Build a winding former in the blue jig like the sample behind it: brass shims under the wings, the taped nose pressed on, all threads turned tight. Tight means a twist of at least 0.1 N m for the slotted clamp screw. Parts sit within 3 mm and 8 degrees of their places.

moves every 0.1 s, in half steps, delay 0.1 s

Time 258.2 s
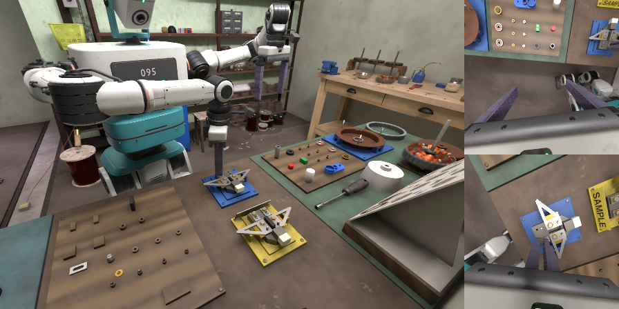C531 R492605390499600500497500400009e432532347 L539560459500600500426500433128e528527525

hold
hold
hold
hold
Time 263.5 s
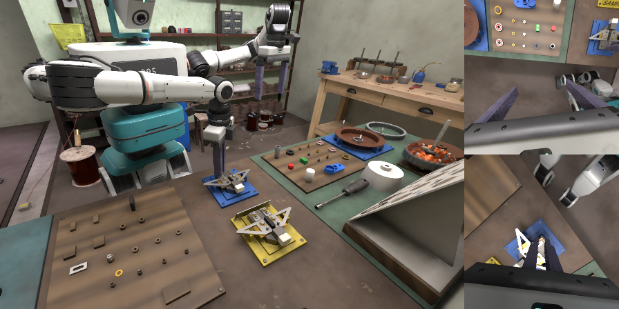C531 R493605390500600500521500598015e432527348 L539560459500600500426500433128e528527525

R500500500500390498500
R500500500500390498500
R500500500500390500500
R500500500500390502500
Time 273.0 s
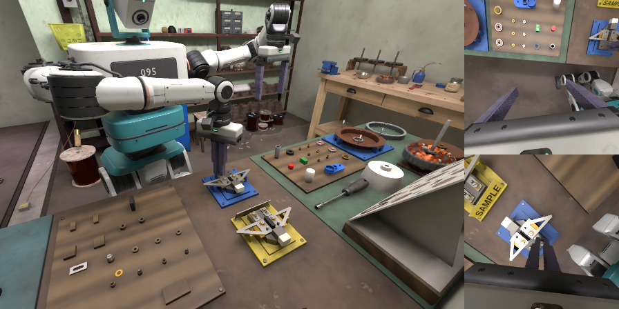C531 R492605390499600499416500554009e432530347 L539560459500600500426500433128e528527525

R502500500502610498500
R502500500502612500500
R502500500500612500500
R502500500498610500500e500482504
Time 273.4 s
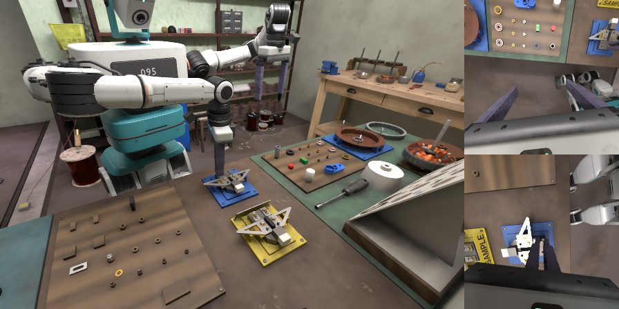C531 R492605390499600500484499599009e432529347 L539560459500600500426500433128e528527525

R502500500500610498500
R502500500500612498500
R502500500500612500500
R502500500500610500500
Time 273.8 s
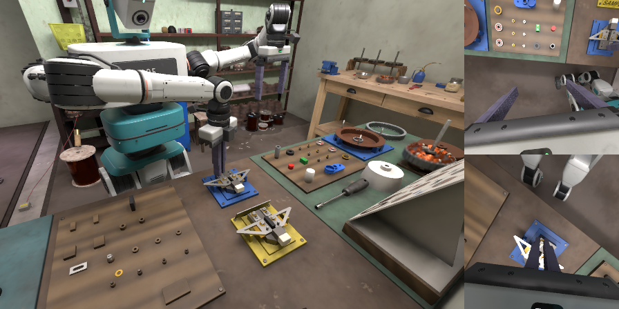C531 R492605390500600500563500578009e431526348 L539560459500600500426500433128e528527525

R502500500500610500500
R502500500500602500506
R502500500500562500500
R502500500500512500500
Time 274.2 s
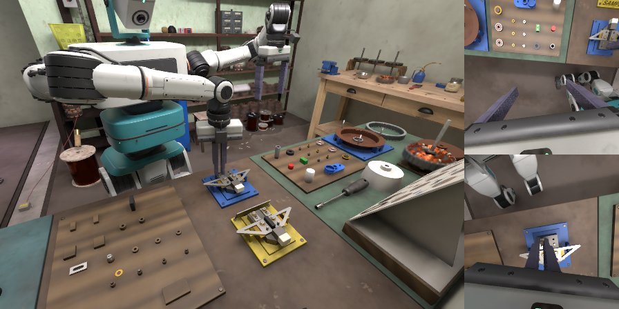C531 R492605390500600500599500513009e432523348 L539560459500600500426500433128e528527525

R502500500500458498500
R500500500500414500500
R498500500500394500500
R500500498500390500500
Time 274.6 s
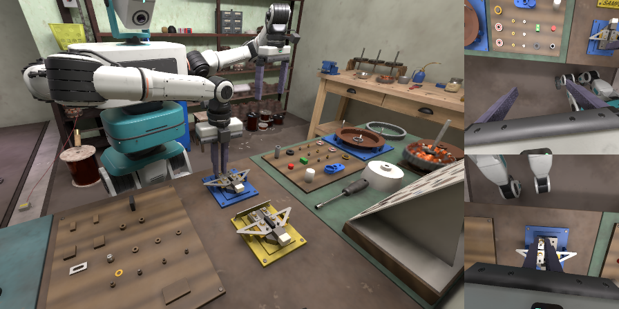C531 R493605390500600500586500551015e432524348 L539560459500600500426500433128e528527525

R500500498500390500500
R500500500500390500500
R500500500500390500500
R500500500500390498500
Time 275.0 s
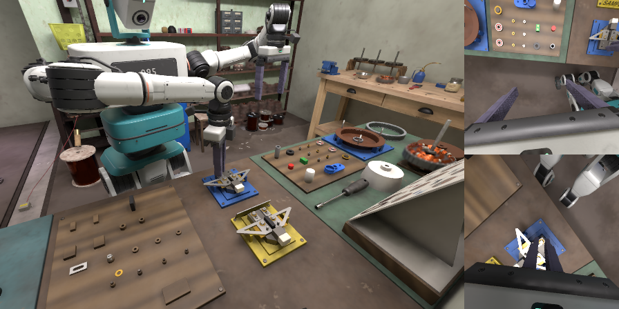C531 R493605390500600500521500598015e432527348 L539560459500600500426500433128e528527525

R500500500500390498500
R498500500500388500500
R500500500500388500500
R502500500500390500500
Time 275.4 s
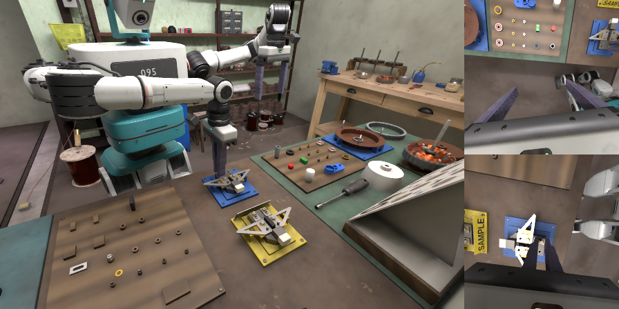C531 R492605390500600500441500580015e431529347 L539560459500600500426500433128e528527525

R500500500500390500500
R500500500500390500500
R500502500498390500500
R500500500498390500500
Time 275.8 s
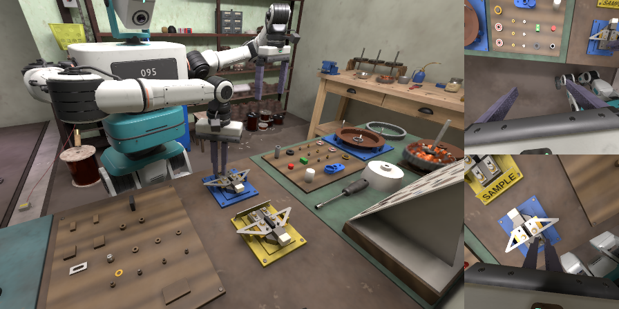C531 R493605390500600500401500510015e431531347 L539560459500600500426500433128e528527525

R500500502500388500500
R500500500500390500500
R500500500500390500500
R500500500500390500500
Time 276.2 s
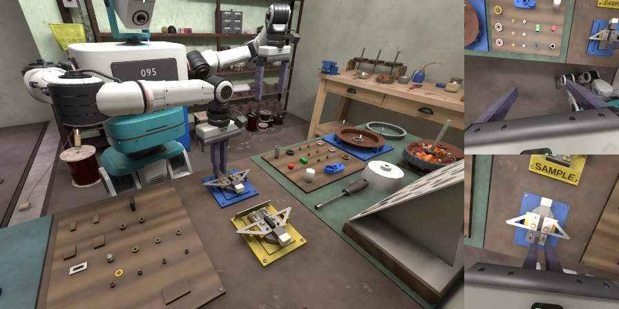C531 R493605390500600500426500433015e431533346 L539560459500600500426500433128e528527525

R500500500500390500500
R500500500500396500500
R500500500500436500500
R500500500498478500500
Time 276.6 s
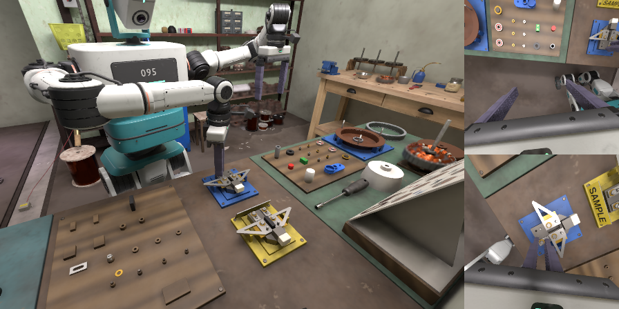C531 R493605390500600501494501400015e431534346 L539560459500600500426500433128e528527525

hold
R500500500500500500500
hold
hold
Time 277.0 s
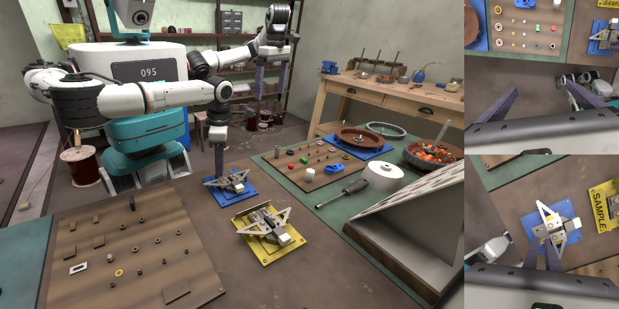C531 R493605390500600500498500400015e431534346 L539560459500600500426500433128e528527525

R500500500500500500493
hold
hold
hold
R500500500500508500497e502490502
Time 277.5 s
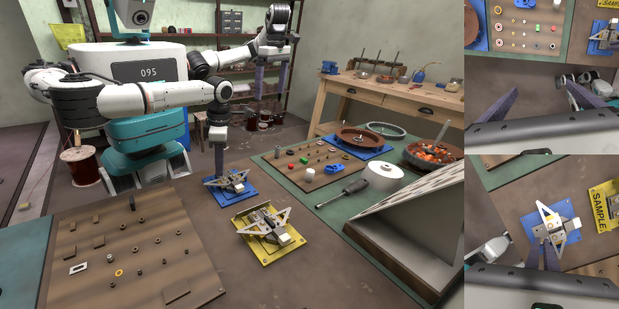C531 R493605390500600500498500400010e431534346 L539560459500600500426500433128e528527525

R500500500500546500500
R500500500500588500500
R500500500500608500500
R500500500500610500500
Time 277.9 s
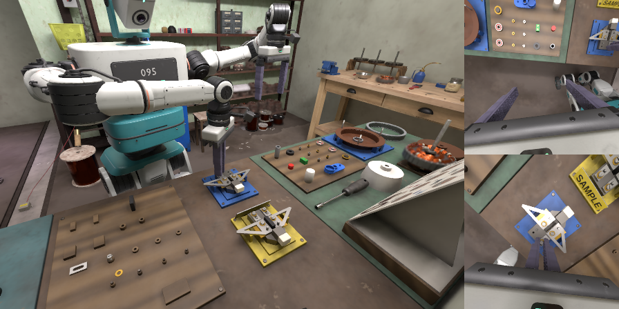C531 R493605390500600500455500411010e431532346 L539560459500600500426500433128e528527525

R500500500500610500500
R500500500500612500500
R500500500500612500500
R500500500500610500500
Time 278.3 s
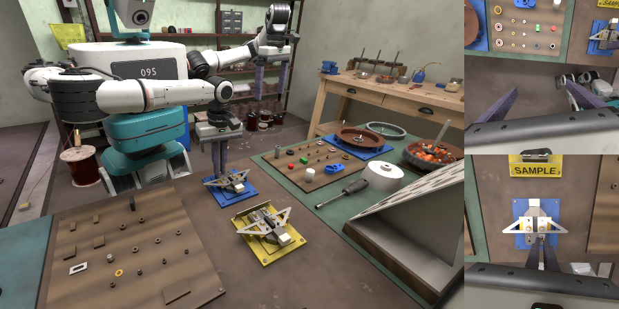C531 R492605390500600500403500474010e432532347 L539560459500600500426500433128e528527525

R502500502500610500500
R502500500500610498500
R502500500500610498500
R502500500500612500500
